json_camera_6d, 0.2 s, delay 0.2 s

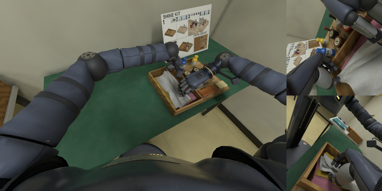R 234 -11 559, -22 58 78, -88 22 -42, 24, tips 15 27 124, 21 66 125, 4 67 125, -13 67 122, -27 69 110. L 164 -168 648, -25 20 95, -90 31 -31, 18, tips 15 -30 124, 21 -63 125, 4 -64 125, -13 -63 122, -28 -66 109. Base. Head -3 57. Camera 525, 0 -54 -84
{"right": {"position": [0.234, -0.011, 0.559], "rotation": [0.417, 0.783, -0.461, -0.881, 0.224, -0.417], "gripper": 0.024, "thumb": [0.015, 0.027, 0.124], "index": [0.021, 0.066, 0.125], "middle": [0.004, 0.067, 0.125], "ring": [-0.013, 0.067, 0.122], "little": [-0.027, 0.069, 0.110]}, "left": {"position": [0.164, -0.168, 0.648], "rotation": [0.357, 0.929, -0.096, -0.899, 0.314, -0.305], "gripper": 0.018, "thumb": [0.015, -0.030, 0.124], "index": [0.021, -0.063, 0.125], "middle": [0.004, -0.064, 0.125], "ring": [-0.013, -0.063, 0.122], "little": [-0.028, -0.066, 0.109]}, "base": [0.000, 0.000, 0.000], "head": [-0.051, 1.002]}

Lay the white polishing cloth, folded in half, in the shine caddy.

{"right": {"position": [0.241, -0.019, 0.554], "rotation": [0.421, 0.784, -0.456, -0.897, 0.285, -0.338], "gripper": 0.024, "thumb": [0.015, 0.027, 0.125], "index": [0.021, 0.066, 0.125], "middle": [0.004, 0.066, 0.125], "ring": [-0.013, 0.067, 0.122], "little": [-0.027, 0.069, 0.110]}, "left": {"position": [0.171, -0.170, 0.651], "rotation": [0.367, 0.926, -0.091, -0.901, 0.330, -0.283], "gripper": 0.018, "thumb": [0.015, -0.030, 0.124], "index": [0.021, -0.063, 0.125], "middle": [0.004, -0.064, 0.125], "ring": [-0.013, -0.063, 0.122], "little": [-0.028, -0.066, 0.109]}, "base": [0.000, 0.000, 0.000], "head": [-0.053, 0.999]}
